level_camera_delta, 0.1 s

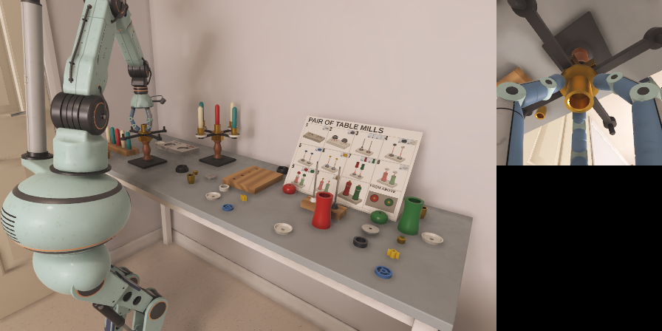R -462 302 1341, 0 100 1, -19 1 -98, 38, tips 0 -27 146, 24 13 146, -23 14 146. Base. Camera 475, 1 33 94, 100 -3 0

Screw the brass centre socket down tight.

R500500500500499500499t500500500i500500500m500500500 B500500500
